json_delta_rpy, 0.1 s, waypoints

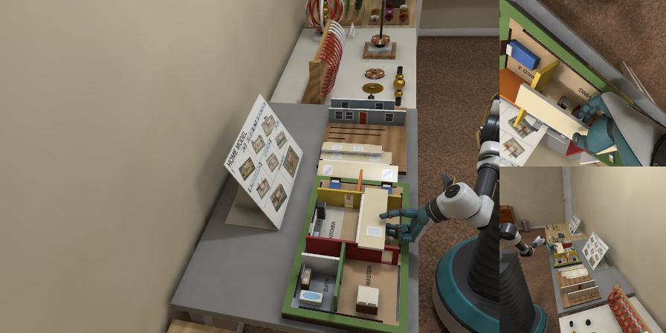R 525 -409 107, 26 -96 -13, -3 12 -99, 26, tips 15 26 124, 24 67 125, 6 68 125, -10 40 66, -22 39 60. Base. Camera 1439 -186 1078, -63 -47 -62, -51 85 -12

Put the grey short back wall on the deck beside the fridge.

{"arm": {"position": {"x": 0.8, "y": 0.8, "z": -0.3}, "rotation": {"roll": 0.1, "pitch": 0.1, "yaw": -0.2}, "grip": 0.26, "thumb": {"thumb_x": 0.1, "thumb_y": 0.1, "thumb_z": 0.3}, "index": {"index_x": 0.2, "index_y": -0.4, "index_z": 0.1}, "middle": {"middle_x": -0.5, "middle_y": 0.0, "middle_z": 0.4}, "ring": {"ring_x": 0.2, "ring_y": 0.1, "ring_z": 0.5}, "little": {"little_x": 0.6, "little_y": -0.1, "little_z": -0.1}}, "base": {"forward": 0.1, "left": -0.1, "turn_left": 0.0}}
